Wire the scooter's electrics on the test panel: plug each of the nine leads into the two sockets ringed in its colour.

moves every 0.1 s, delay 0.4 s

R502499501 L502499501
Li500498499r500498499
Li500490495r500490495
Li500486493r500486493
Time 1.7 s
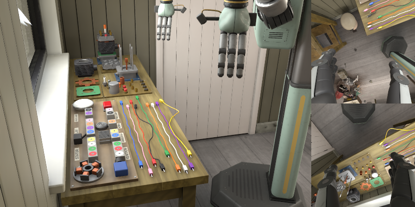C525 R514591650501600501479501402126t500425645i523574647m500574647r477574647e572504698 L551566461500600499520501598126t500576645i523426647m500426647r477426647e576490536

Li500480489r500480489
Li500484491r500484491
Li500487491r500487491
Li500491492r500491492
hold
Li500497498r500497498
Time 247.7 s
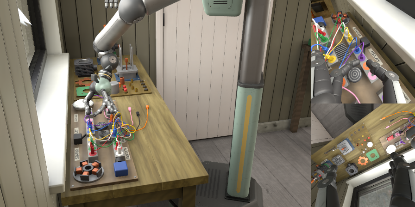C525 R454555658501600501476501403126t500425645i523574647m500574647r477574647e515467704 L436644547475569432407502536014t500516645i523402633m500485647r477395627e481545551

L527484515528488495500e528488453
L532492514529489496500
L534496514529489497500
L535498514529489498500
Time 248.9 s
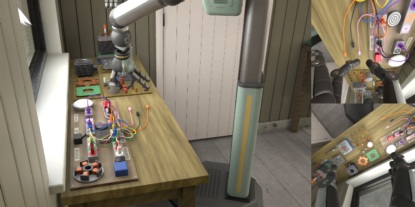C525 R455555658501600501476501403126t500425645i523574647m500574647r477574647e514467704 L470629572498596528400500492014t500516645i523402633m500485647r477398630e515523506

L521527526e480517515
L516525519e482514514
L511520513
L508515508
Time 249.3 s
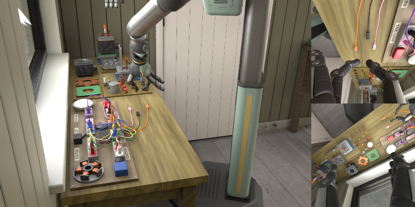C525 R454555658501600501476501403126t500425645i523574647m500574647r477574647e514467704 L485639589497594533400500491014t500516645i523402633m500485647r477399630e515527507

L504508504
hold
hold
hold
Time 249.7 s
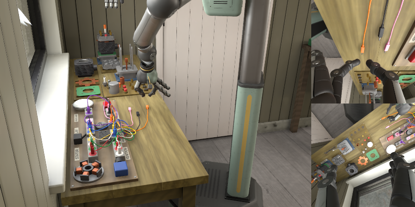C525 R454555658501600501476501403126t500425645i523574647m500574647r477574647e515467704 L491649596497594533400500491014t500516645i523402633m500485647r477399630e507534513

L501499501
L501500501501500500500t500502500m500499500
L501506501506500501500t500503500m500497500
L501512500512501502500
L502517499517502502500
L502520498520502503500
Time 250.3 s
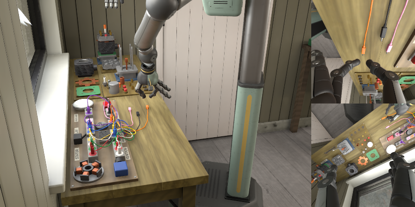C525 R454555658501600501476501403126t500425645i523574647m500574647r477574647e515467704 L491650597497594533400500491014t500516645i523402633m500485647r477399630e507535514

L501521498518502503500
L501521499514501502500
L501517501508501502500
L501512501503500501500
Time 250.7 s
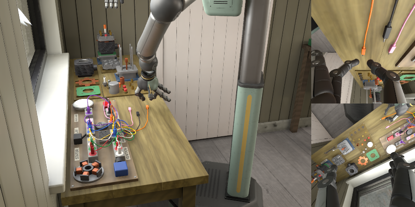C525 R454555658501600501476501403126t500425645i523574647m500574647r477574647e515467704 L491655597496588548400500492019t500519645i523402633m500483647r477399630e511537512

L501506501i500495495
Li500496496
Li500496496
Lt500501500i500495496
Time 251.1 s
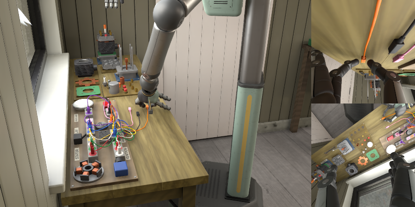C525 R454555658501600501476501403126t500425645i523574647m500574647r477574647e515467704 L491664597495576565400499494019t500519645i523402633m500482647r477399630e512544513

L503504500t500498500i500498498m500502500r500499499
L503505500t500495500m500505500
hold
L503506499
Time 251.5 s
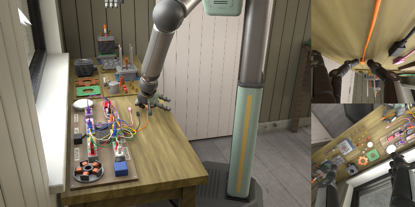C525 R454555658501600501476501403126t500425645i523574647m500574647r477574647e515467704 L491665597495576565400499494019t500519645i523399630m500482647r477399630e512544514

L504506499t500495500m500506500
Lt500495498i500501501m500508497
Lt500484493i500505504m500523489r500501501
Lt500475487i500506505m500534479r500504503
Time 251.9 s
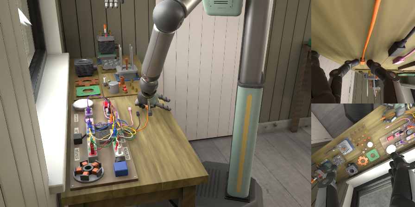C525 R454555658501600501476501403126t500425645i523574647m500574647r477574647e514467704 L491665597495575566400499493016t500517645i523397629m500484647r477399631e512544514

Lt500473486m500534478r500507506
L505504499m500533479r500507506
L503495499r500506505
L501483499i500506505r500506504
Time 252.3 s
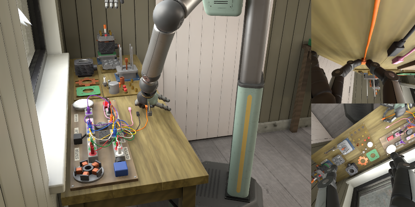C525 R454555658501600501476501403126t500425645i523574647m500574647r477574647e514467704 L490665597494575566400498493008t500515645i523396628m500490645r477399631e512545514

L495467500495500501500i500506505
L492456500489501500500t500480491i500506505m500527485r500503502
L486451496483501498500t500485494i500507505m500521490r500505503e499468492
L480454489480500497500t500483492i500507504m500524487r500505503
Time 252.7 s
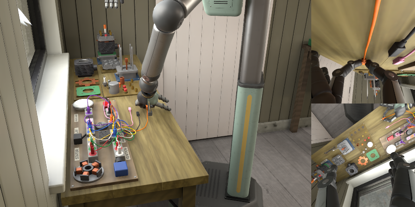C525 R454555658501600501476501403126t500425645i523574647m500574647r477574647e515467704 L491664597495576565400500493005t500513644i523400631m500491645r477407637e512544513

L473461482477500498500t500480490i500507504m500528483r500503502
L470470476475501498500t500478488i500507504m500532480r500502501
L468476473474502498500t500475486i500507504m500535477r500502501
L467480472473504498500i500507504r500501500
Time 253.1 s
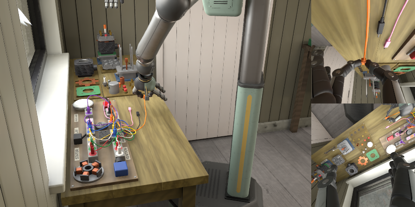C525 R454555658501600501476501403126t500425645i523574647m500574647r477574647e515467704 L487648595496584554400499494005t500513644i523406636m500490645r477411640e514533509

L469484473474509499500t500476487i500507503r500501500
L470487474474515500500i500506503r500502501e461489536
L472490475475519502500r500503502e465489536
L474492475476522503500e469488537
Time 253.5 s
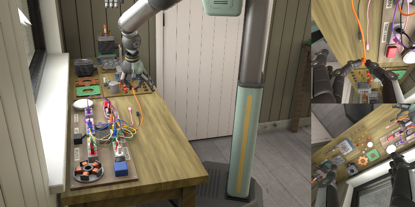C525 R454555658501600501476501403126t500425645i523574647m500574647r477574647e515467704 L474635585499598522400500496005t500513644i523415641m500490645r477416643e506526513

L474494474477524505500e476489530
L474496473478525507500r500500499e482492524
L476498473480525508500e490500514
L476499473482525510500
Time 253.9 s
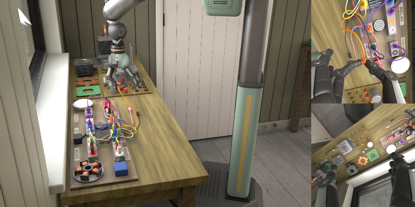C525 R454555658501600501476501403126t500425645i523574647m500574647r477574647e515467704 L461630572499599486401501516005t500513644i523422645m500490645r477417643e491522526

L476504472484525511500r500503501
L476509472486525512500e512513484
L481518477488523512500e517520478
L487526483490520512500e519523479
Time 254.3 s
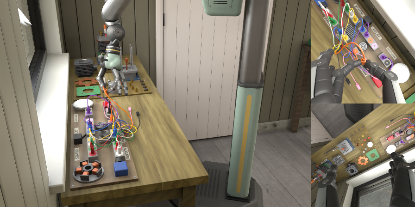C525 R454555658501600501476501403126t500425645i523574647m500574647r477574647e515467704 L449628560480590460413503550005t500513644i523423645m500490645r477419644e484519535

L494530489493515510500e515520485
L499531494495510507500e509520494
L501526499497506505500e504518500
L501521501e501515502
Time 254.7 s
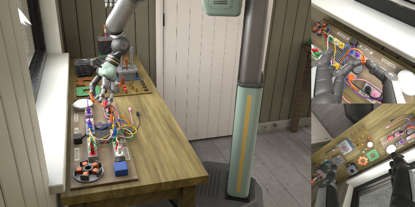C525 R454555658501600501476501403126t500425645i523574647m500574647r477574647e515467704 L438632549451575456436504577005t500513644i523423645m500490645r477422645e489524529

L501512502t500477488m500533479e500509502
Lt500483492i500501501m500526486r500502501e500503500
Lt500489496i500503501m500518492r500503502
L502499500t500490496i500502501m500516492r500502501
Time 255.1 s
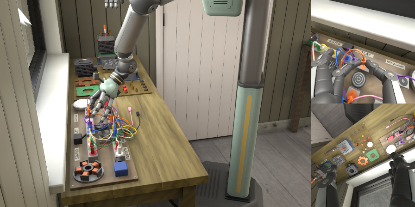C525 R454555658501600501476501403126t500425645i523574647m500574647r477574647e515467704 L436645546437566459449505586005t500513644i523423645m500490645r477422645e493533526

Li500501500
Li500498499r500499499
Lr500489494
Lr500485492
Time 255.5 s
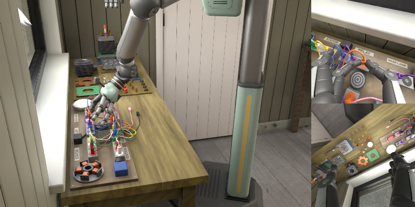C525 R454555658501600501476501403126t500425645i523574647m500574647r477574647e515467704 L435648546436566459449504586006t500513644i523423646m500490646r477423646e494535526

Lr500485491
Lr500485490
Lr500487490
Lr500490493
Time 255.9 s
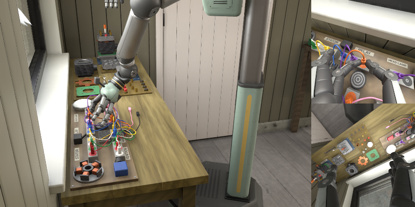C525 R454555658501600501476501403126t500425645i523574647m500574647r477574647e515467704 L436648546436566459449504586006t500513644i523424645m500490646r477420644e494535526

Lr500494495
Lr500496497
hold
hold
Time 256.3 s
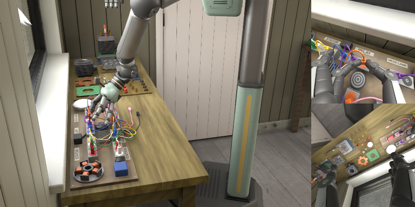C525 R454555658501600501476501403126t500425645i523574647m500574647r477574647e515467704 L436648546436566459449504586006t500513644i523423645m500490646r477403633e494535526

L500499500500500499500
Le503503498
L500501500
L501503500e502505499
L501503501
L502504500
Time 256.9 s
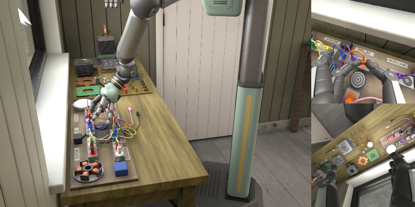C525 R454555658501600501476501403126t500425645i523574647m500574647r477574647e515467704 L435648546437566459449504586006t500513644i523423645m500490646r477397628e494535526

L501504501
L501504501
hold
L501501500
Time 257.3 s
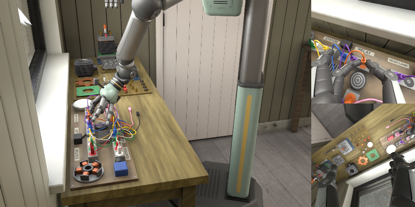C525 R454555658501600501476501403126t500425645i523574647m500574647r477574647e515467704 L435650546437566459449505586006t500513644i523423645m500490646r477397628e495537525

hold
hold
L501503500
L501506500
